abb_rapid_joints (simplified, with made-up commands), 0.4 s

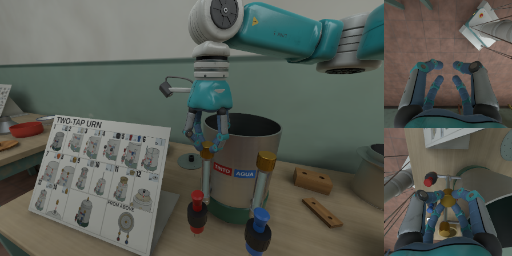R joints 63 57 -57 124 -96 96 -12, 370 -211 258, 0 1 -100, -2 -100 -1, 24, tips 0 -18 122, 19 0 123, 0 19 122, -18 0 122. L joints 61 88 -49 125 -79 92 -43, 354 353 332, 0 -1 -100, -10 -100 1, 30, tips 0 22 123, 22 0 123, 0 -22 123, -22 0 123. Torso joints 501. Base. Camera 156 -47 394, 80 -48 -35, -51 -86 0
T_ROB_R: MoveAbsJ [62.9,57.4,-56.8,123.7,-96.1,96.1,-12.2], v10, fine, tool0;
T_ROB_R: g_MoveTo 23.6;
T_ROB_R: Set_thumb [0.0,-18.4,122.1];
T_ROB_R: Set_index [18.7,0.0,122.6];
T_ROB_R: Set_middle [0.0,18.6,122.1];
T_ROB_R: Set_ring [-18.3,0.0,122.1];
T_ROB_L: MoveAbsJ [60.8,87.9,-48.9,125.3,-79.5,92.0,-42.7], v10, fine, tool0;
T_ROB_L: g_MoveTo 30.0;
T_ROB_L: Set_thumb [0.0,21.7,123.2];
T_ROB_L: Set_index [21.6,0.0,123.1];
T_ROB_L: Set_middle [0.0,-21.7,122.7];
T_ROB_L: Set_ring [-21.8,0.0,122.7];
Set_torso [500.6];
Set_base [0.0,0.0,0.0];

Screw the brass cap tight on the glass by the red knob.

T_ROB_R: MoveAbsJ [61.8,56.4,-55.2,123.4,-96.5,97.9,31.5], v20, fine, tool0;
T_ROB_R: g_MoveTo 9.0;
T_ROB_R: Set_thumb [0.0,-1.9,113.5];
T_ROB_R: Set_index [-5.4,0.0,108.4];
T_ROB_R: Set_middle [0.0,-4.3,109.1];
T_ROB_R: Set_ring [4.4,0.0,108.4];
T_ROB_L: MoveAbsJ [60.7,87.9,-48.9,125.4,-79.5,92.0,-42.7], v10, fine, tool0;
T_ROB_L: g_MoveTo 30.4;
T_ROB_L: Set_thumb [0.0,22.2,122.7];
T_ROB_L: Set_index [21.7,0.0,123.1];
T_ROB_L: Set_ring [-21.7,0.0,122.8];
Set_base [0.3,0.0,0.0];
